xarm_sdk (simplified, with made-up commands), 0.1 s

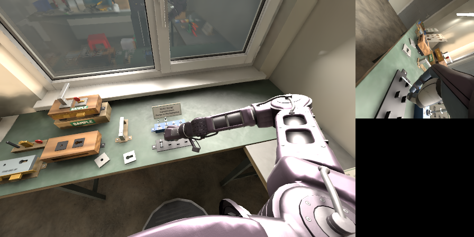R 433 -59 815, 30 7 -95, 21 97 14, 0, tips 13 33 104, 14 46 105, 6 37 58, -8 34 51, -18 33 46. Base. Head -14 52. Camera 124 -21 1371, 60 -15 -79, -24 -97 0
arm.set_servo_cartesian([432.5, -58.6, 814.6, 171.5, 16.2, 165.3])
arm.set_gripper_position(0)
arm.move_thumb(13.0, 33.1, 103.7)
arm.move_index(13.9, 45.9, 104.9)
arm.move_middle(5.6, 36.5, 57.6)
arm.move_ring(-8.1, 34.2, 51.4)
arm.move_little(-17.8, 33.5, 46.1)
base.move(0.0, 0.0, 0.0)
head.move(-14.0, 51.7)

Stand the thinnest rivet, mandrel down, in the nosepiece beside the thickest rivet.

arm.set_servo_cartesian([443.9, -62.5, 827.0, 168.0, 7.3, 158.6])
arm.move_thumb(13.0, 35.6, 102.8)
arm.move_index(14.3, 43.2, 104.1)
arm.move_middle(5.6, 36.5, 57.9)
arm.move_ring(-8.2, 34.4, 51.3)
arm.move_little(-17.2, 33.7, 46.6)
base.move(-0.1, 0.0, 0.0)
head.move(-13.9, 51.7)
